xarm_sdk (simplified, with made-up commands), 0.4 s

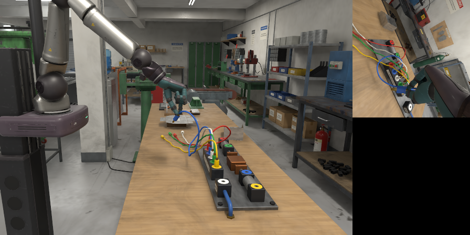R 566 -44 240, 21 -28 -94, 89 46 6, 0, tips 14 37 125, 17 53 126, 7 44 67, -10 41 60, -22 41 54. Base. Camera 604 -1061 450, -4 97 -22, 100 5 1
arm.set_servo_cartesian([566.2, -43.6, 240.2, 176.3, 20.3, 115.9])
arm.set_gripper_position(0)
arm.move_thumb(14.1, 36.9, 125.2)
arm.move_index(16.7, 52.6, 125.9)
arm.move_middle(6.5, 44.5, 66.7)
arm.move_ring(-9.8, 41.5, 59.6)
arm.move_little(-21.7, 40.8, 54.0)
base.move(0.0, 0.0, 0.0)

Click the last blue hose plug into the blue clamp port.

arm.set_servo_cartesian([545.4, 60.8, 193.8, 177.8, 6.5, 112.9])
arm.move_thumb(15.1, 46.9, 122.2)
arm.move_index(17.7, 43.6, 122.9)
arm.move_middle(6.6, 44.5, 66.8)
arm.move_ring(-9.8, 41.5, 58.6)
arm.move_little(-20.7, 40.8, 53.3)
base.move(0.0, 0.1, 0.0)
